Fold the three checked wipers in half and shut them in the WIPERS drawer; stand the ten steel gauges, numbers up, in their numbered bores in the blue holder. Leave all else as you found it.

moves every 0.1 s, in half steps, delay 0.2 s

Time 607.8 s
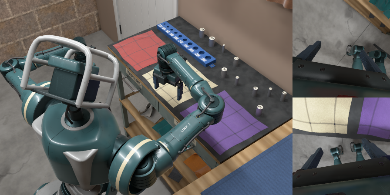C545 R510751505500600500577500437110e543706438 L416767543499600500578501437110e346721517

hold
B500501499
B501505497
B501510493
B502514490
B502519486
B503523483
B504527481
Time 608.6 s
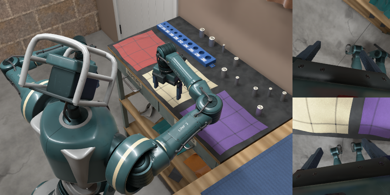C545 R509751506500600500576500435110e539706439 L416766546499600500576501436110e345721524

B505530479
B505533476
B505535474
B505536474
B506537473
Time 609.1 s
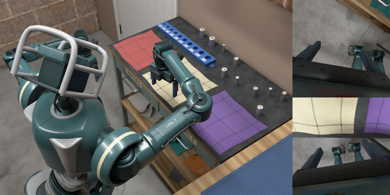C545 R506751512500600500570500429110e530706442 L416767559499600500571501430110e344721543

B506538472
B506538472
B505537473
B505536475
B505534476
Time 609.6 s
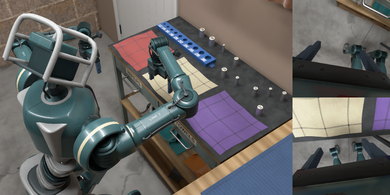C545 R502751519500600500563500422110e519706448 L418767575499600500564501423110e344721566

B505531478
B504528480
B503524482
B502520485
B502515489
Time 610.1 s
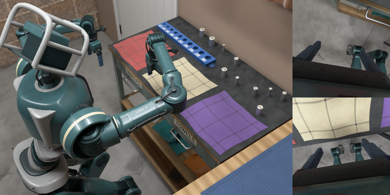C545 R500751526500600500556500417110e511706453 L420767589499600500557501418110e346721585

B502511492
B501507495
hold
hold
hold
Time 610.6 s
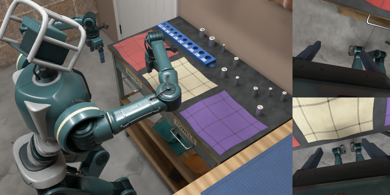C545 R499751528500600500553500416110e509706454 L421767594499600500554501416110e347721591

hold
hold
R508500500500510500460 L504504491505510497460
R516500499500518500460 L509510484511518494460
R520502498500524500460 L513514481515522493460
R522502500500526500460 L514514479515524491460
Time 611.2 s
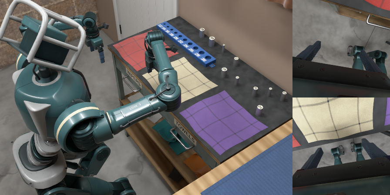C545 R500751528500600500550500413101e509706454 L422767592501600503550502414103e346720591

R522502500500526500460 L516514478515526491460
R522500500500526500465 L516514478515526491463
R524500499500528500500 L516516476516528491500
R524502499500528500500 L516516478516528491500
R524502499500528500500 L518516478516528491500
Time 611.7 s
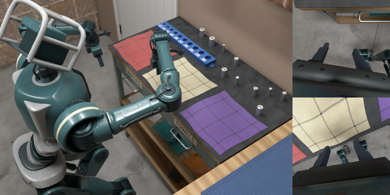C545 R506751528500600500528500404056e509706454 L426771587511598515530511405058e345721590

R524502499500530500500 L518516478516530491500
R526502499500530500500 L518518478518530490500
R526502499500530500500 L518518478518530488500
R527502501500530500500 L520518478518530488500
R527500501500532498500 L520516478518532490500
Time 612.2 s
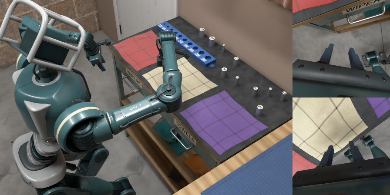C545 R512752528500600500501500400044e509706453 L430775581525593526505525403044e345722590

R526500499500532498500 L520518478518532490500
R526500499500532500500 L520518478518530488500
R526502499500532500500 L521518482516528491500
R524502499500528500500 L514512489509518496500
R515502501500518500500 L506504499504506497500
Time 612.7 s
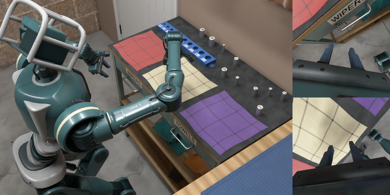C545 R520752527500600500472500404044e509706454 L436780575543585531482542411044e345725589

R504500501
L498500500500500500500
hold
L500502500500500500494
R506500501500506500500 L507508496506506499500
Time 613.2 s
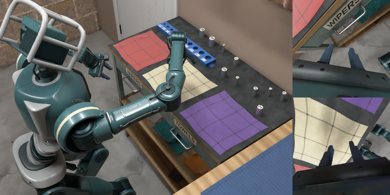C545 R522752527500600500461500408044e509706454 L437781574546583531477545413044e345725589

R512500500500514500500 L515514493514512499500
R516500499500518500500 L519518492518516498500
R516500499500520500500 L521520494518518496500
R516502501500520500500 L523522493518520496500
R518502500500520500500 L525522491520520498500
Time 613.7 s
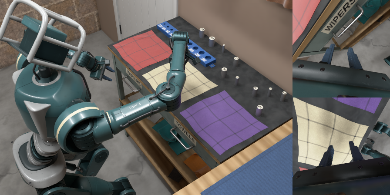C545 R525752527500600500451500413044e508706455 L441785573551579535469555422038e348731589

R520502500502522500500 L527522493522520498500
R520500498502524500500 L527522494522520498500
R520500498500522500500 L527522494524520495500
R520502500500522500500 L528522496523518493500
R518502500500522500500 L526522499523516493500
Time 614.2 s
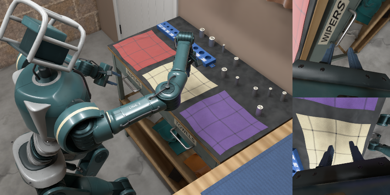C545 R530752527500600500434500425044e508706456 L448790571560570540458569441038e352740588

R518502500500522500500 L526522499525514493500
R516500501500520498500 L526520499525512493500
R516500501500520498500 L526520499523510493500
R516500499500518500500 L525518501521510494500
R516502499500516500500 L523516502517510494500
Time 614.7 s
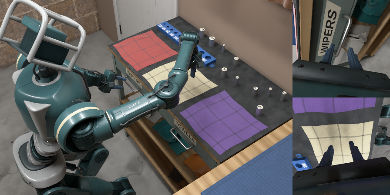C545 R535753527500600500421500439044e507706458 L455796570569556546457583464038e355749585

R508500500500510500500 L515508501511506496500
R502500500 L504502499504502499500
hold
hold
L505504505500500500493
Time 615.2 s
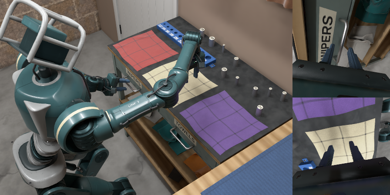C545 R537753527500600500416500445044e507706459 L458798570573550547457586473038e357752584

L510506508
L512508508
L512508508
L512510510500500498500
L514508509e511500502
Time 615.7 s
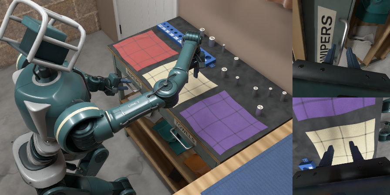C545 R537753527500600500416500445044e507706459 L460800572573550547457586473031e358752583

L512508508
L511506506
L507506503
L502502502
hold
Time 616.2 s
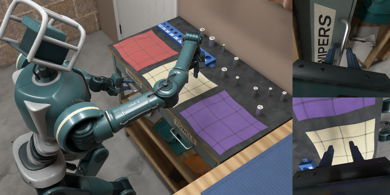C545 R537753527500600500416500445044e507706459 L463802574573550547458587473031e360753583

L498500500500500500469
hold
hold
hold
hold
hold
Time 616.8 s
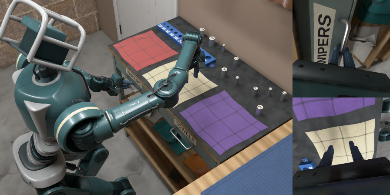C545 R537753527500600500416500445044e507706459 L463802574573550547458587473010e360753584

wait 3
L495502497
L493502495
L488502492
L485502489
L481502487
L476502484
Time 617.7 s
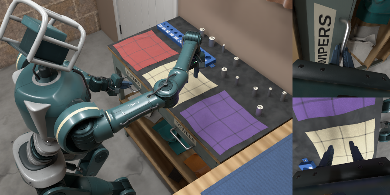C545 R537753527500600500416500445044e507706459 L462802573573550547458587473010e359753583

L472502481
L467502478
L465502477
L460502473
L458502472
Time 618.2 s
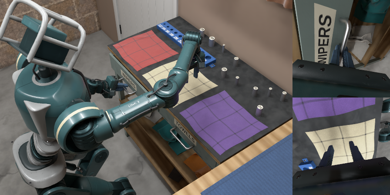C545 R537753527500600500416500445044e507706459 L455802569573549547458587473010e354752583

L455502470
L455504470
L455504470
L455504468
L453504469
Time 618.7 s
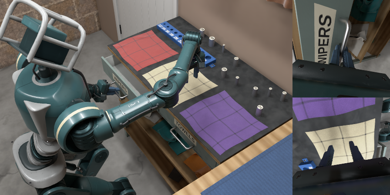C545 R537753527500600500416500445044e507706459 L444801562573549547459587473010e348750581

L455504470498500502500
L455504470
L458504472
L460504473
L465502477498502502500
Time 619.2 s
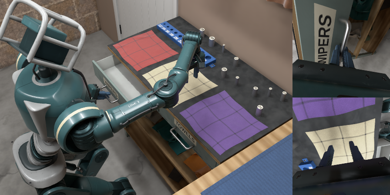C545 R537753527500600500416500445044e507706459 L432801554573550547458587473010e342749579

L471502479
L476502484498500502500
L481502487
L488502490
L493502493
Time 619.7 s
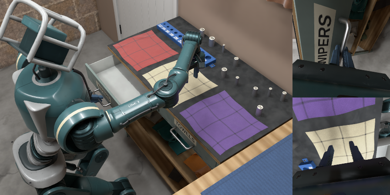C545 R537753527500600500416500445044e507706459 L424801549573551546457586473010e339747578

hold
hold
hold
L497502496
L493502495
L490502492
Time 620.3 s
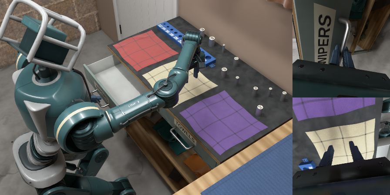C545 R537753527500600500416500445044e507706459 L423801548573551546457586473010e339747578

L488502492
L488502492
L488502492
L488502492
L490502492
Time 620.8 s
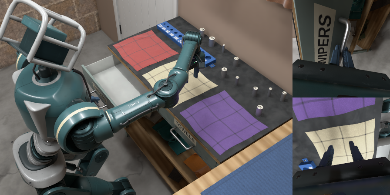C545 R537753527500600500416500445044e507706459 L420801547573551546457586473010e338747577

L490504492
L488504492
L488504490
L488504492
L490504492
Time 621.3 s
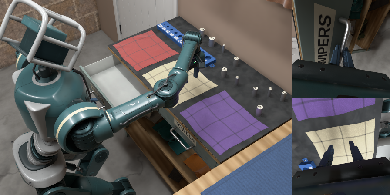C545 R537753527500600500416500445044e507706459 L418801545573551546457586473010e337747577

L490504492
L488504492
L488504492
L488504492
L488504492
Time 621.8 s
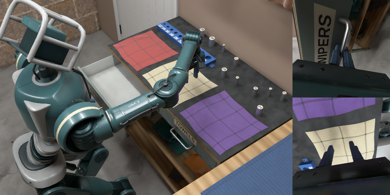C545 R537753527500600500416500445044e507706459 L415801544573551546458586473010e336747576

L488504492
L488504492
L488504492
L488504492
L490504492
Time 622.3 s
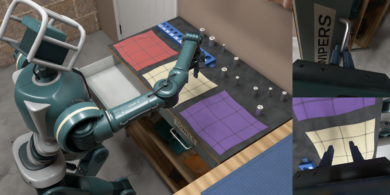C545 R537753527500600500416500445044e507706459 L413801542573550546458586473010e335747576

L490504492
L488504492
L488506492
L488506492
L488506492
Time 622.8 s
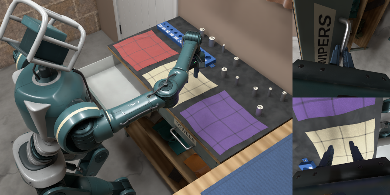C545 R537753527500600500416500445044e507706459 L410801540573550546458586473010e334746575

L488506492
L491506494
hold
hold
L500500500500500500500
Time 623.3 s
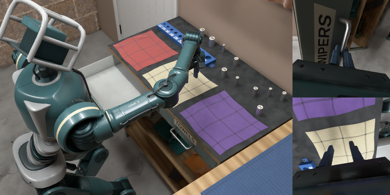C545 R537753527500600500416500445044e507706459 L408801539573550546458586473010e333746574

hold
hold
hold
hold
L500500500500500500524
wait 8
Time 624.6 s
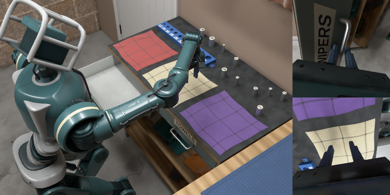C545 R537753527500600500416500445044e507706459 L408801539573550546458586473030e333746574

hold
L495500497
L488496492
L483492487
L479488486
L477488486500500502510
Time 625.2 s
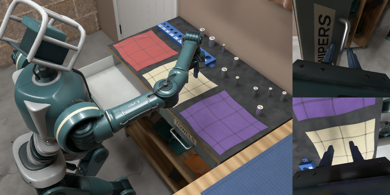C545 R537753527500600500416500445044e507706459 L407800538573550546458586473034e332746574

L481488487
L488490492
hold
hold
hold
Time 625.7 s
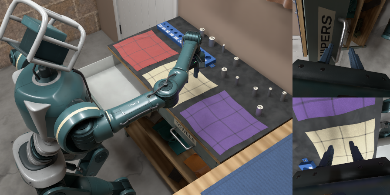C545 R537753527500600500416500445044e507706459 L402797535572551547457586473044e330745573

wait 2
R500496500 L500498500
R500486500e500486500 L500486498e500484502
R500472500e500472500 L498472498e500468502
R500460500e500458498 L500460500e500456502
R500450500e500452500 L500450500e498452502
R500440500e498446500 L500440500e499446504
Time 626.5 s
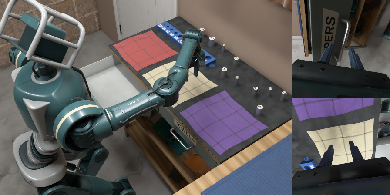C545 R537748527500600500416500445044e507700459 L402793535572551546457586473044e331740573

R500444500e498448500 L500444500e498448502
R500450500e500452500 L502450502e498450502
R500454500e500454500 L500454500e500452500
R500456500e500454500 L500456500e500454500
R500456500e500454500 L500456500e500454500
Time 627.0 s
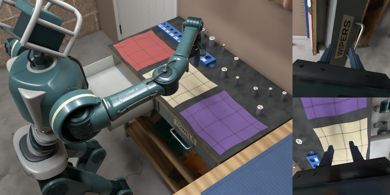C545 R537734527500600500416500445044e506687459 L402779535572551546457586473044e330726574

R500454500e500454500 L500454500e500454500
R500460500e502456498 L500458500e500456500
R500470500e502464498 L500470500e502462500
R500484500e502480498 L500486500e502480500
Le500494502
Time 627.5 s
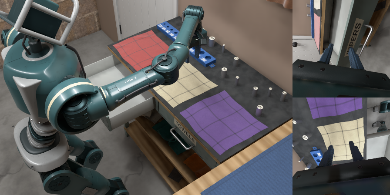C545 R537723527500600500416500445044e507675459 L402767535572551547457586473044e331715573

hold
hold
hold
R500506500 L519504514
R500514500 L538510529500500498500
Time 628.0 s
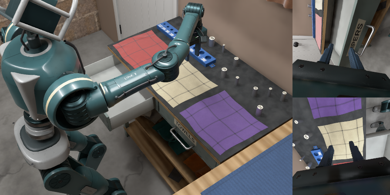C545 R537721527500600500416500445044e507674459 L402766535572551546457586473044e331714573

R500520500 L550512535
R500520500 L552510534
R500520500 L556506534498500502500
R500520500 L558502535
R500520500 L560498533495500505500
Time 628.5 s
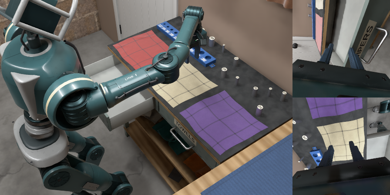C545 R537726527500600500416500445044e507677458 L414769543573551546457586473044e335715576

R500520500 L561496531494500509500
R500520500 L567496529494500509500
R500522500 L569496529494500509500
R500522500 L571494527494500509500
R500522500 L570492525492500512500
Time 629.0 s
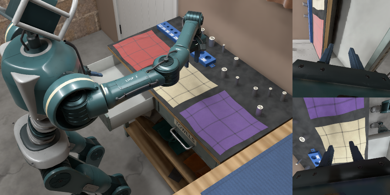C545 R537732527500600500416500445044e507680458 L432769552569558544452582469044e343717579

R500524500500502500500 L570490523489500516500e558516515
R500524500 L570488523487500519500e567512517
R500524500 L571484520486500521500
R500524500 L570480514484500524500
R500524498 L570476512484500524500
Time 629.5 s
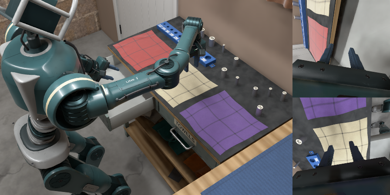C545 R537738527500600500416500446044e507683458 L451766558559571538440570461044e359722583

R500524500 L571476510484500524500
R500522500 L569478510484500524500
R500522500 L569478510484500524500
R500524500 L569478510484500524500
R500524500 L569478509484502522500
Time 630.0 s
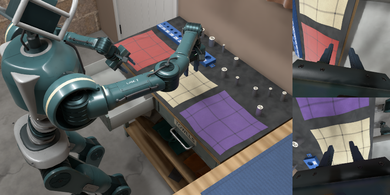C545 R537744527500600500416500446044e507686458 L470760562542587527427550453044e382724584

R500522500 L569476509484500522500
R500522500 L569478509484500522500
R500522500 L567480507486500521500
R498522500 L565486507488500521500
R498520500 L563492510487500519500
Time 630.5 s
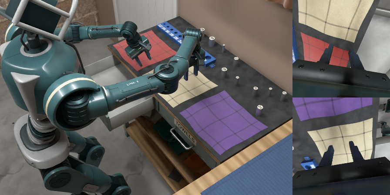C545 R537750527500600500416500446044e507689458 L488755564522596514419526448044e406719580

R500520500 L562498512487500517500
R500520500 L558504513489500516500
R500518500 L556510513491500514500
R500518500 L554516514492500512500
R500516500 L550518514494500511500
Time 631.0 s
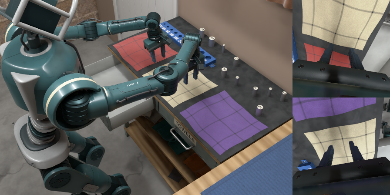C545 R537756527500600500416500446044e506691459 L504755567506600503416506446044e427710570

L531514510497500507500
R500502500
hold
hold
hold
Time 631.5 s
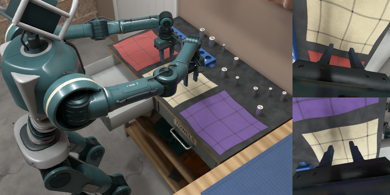C545 R537758527500600500416500446044e506693459 L511757569500600499416500446044e436705562

hold
R500510498 L500512500
R500522498 L498524500
R500530498 L498532500
R500530500 L500532500500498500500
R500530498 L500534498
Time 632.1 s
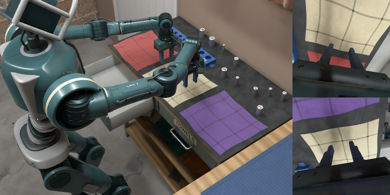C545 R536761527500600500416500446044e505694459 L510761569500600500416500446044e436706562

R500532498 L500534498
R500530498 L498532500
R500526498 L498526500
R500516500 L498516500
hold
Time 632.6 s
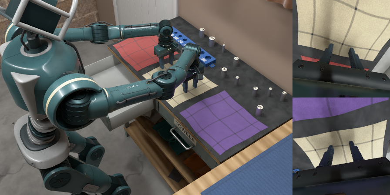C545 R536769526500600500416500446044e504698460 L510769569500600500416500446044e436709560

hold
hold
L500502500
R500502500 L500504500
R500506500 L500506500
R500508500 L500506500
